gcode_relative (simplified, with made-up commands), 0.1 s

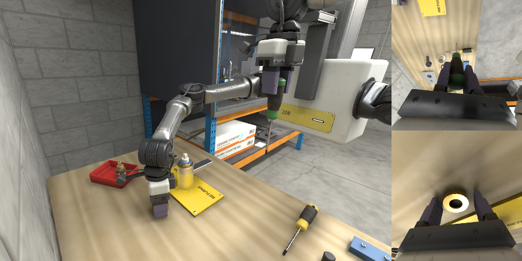R 648 -83 18, 0 0 -100, -29 -96 0, 66. L 394 69 366, -1 2 -100, -99 12 1, 28. Base. Camera 804 343 426, -52 -78 -36, -84 55 2

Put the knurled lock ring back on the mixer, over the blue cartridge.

T1 G91 G1 X0.5 Y0.3 Z-0.4
T2 G91 G1 X0.0 Y0.0 Z0.0 A0.0 B0.0 C0.0 S0.1
